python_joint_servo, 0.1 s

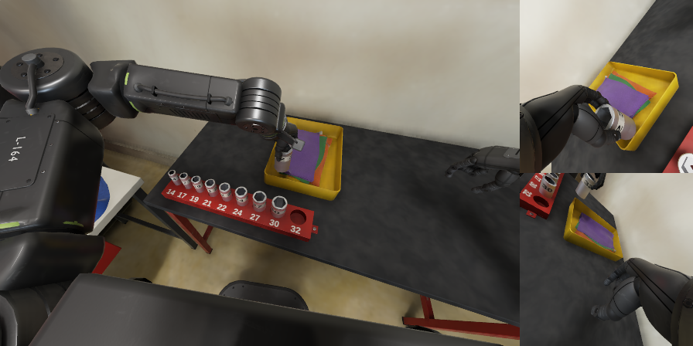R joints 90 98 -79 111 108 -65 -37, 419 -420 177, 10 -10 -99, 70 71 0, 25, tips 12 13 105, 13 66 105, 5 37 62, -8 34 56, -18 33 50. L joints 105 30 -96 120 67 -69 70, 462 -8 170, 1 0 -100, -89 45 0, 36, tips 13 -16 104, 21 -65 105, 6 -66 105, -9 -36 47, -18 -35 43. Torso joints 589. Base. Head 8 52. Camera 128 9 502, 61 9 -79, 14 -99 0
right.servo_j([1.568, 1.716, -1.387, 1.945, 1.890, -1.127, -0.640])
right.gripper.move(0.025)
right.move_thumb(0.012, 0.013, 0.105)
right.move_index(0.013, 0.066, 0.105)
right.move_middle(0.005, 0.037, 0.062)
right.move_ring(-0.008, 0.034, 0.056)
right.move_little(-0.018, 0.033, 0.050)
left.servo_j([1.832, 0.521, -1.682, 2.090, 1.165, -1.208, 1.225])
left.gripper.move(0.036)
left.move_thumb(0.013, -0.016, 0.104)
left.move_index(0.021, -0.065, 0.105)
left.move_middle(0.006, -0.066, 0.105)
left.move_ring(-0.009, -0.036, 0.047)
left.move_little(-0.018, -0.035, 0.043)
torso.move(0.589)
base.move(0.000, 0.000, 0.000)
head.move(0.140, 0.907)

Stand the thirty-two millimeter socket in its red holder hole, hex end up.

right.servo_j([1.569, 1.717, -1.386, 1.946, 1.890, -1.128, -0.640])
right.move_thumb(0.012, 0.014, 0.105)
right.move_index(0.013, 0.065, 0.105)
right.move_ring(-0.008, 0.034, 0.055)
left.servo_j([1.891, 0.467, -1.706, 2.172, 1.176, -1.208, 1.325])
left.gripper.move(0.022)
left.move_thumb(0.017, -0.048, 0.093)
left.move_index(0.018, -0.048, 0.101)
left.move_middle(0.005, -0.049, 0.100)
left.move_little(-0.018, -0.035, 0.042)
head.move(0.141, 0.907)
